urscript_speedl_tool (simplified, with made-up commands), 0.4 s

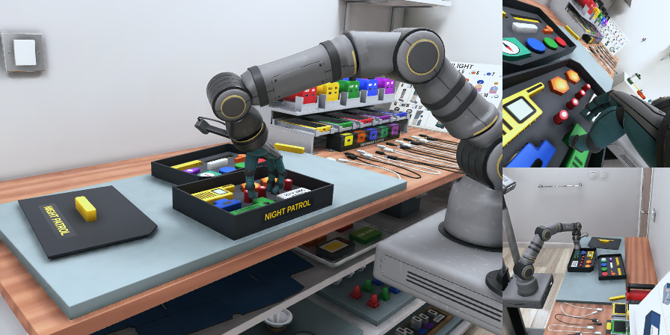R 31 291 825, -1 100 1, 71 0 70, 39, tips 13 13 104, 18 65 105, 3 65 105. Base. Camera 360, 1 29 96, 100 -4 0

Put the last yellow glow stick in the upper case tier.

speedl(in_tool([0.140, 0.215, -0.023, -0.05, 0.00, -0.14]), a=5)
rq_move(161)
set_thumb([0.000, 0.013, 0.000])
set_index([0.000, -0.014, 0.000])
set_middle([0.000, -0.007, 0.003])
set_base([0.000, 0.000, 0.000])
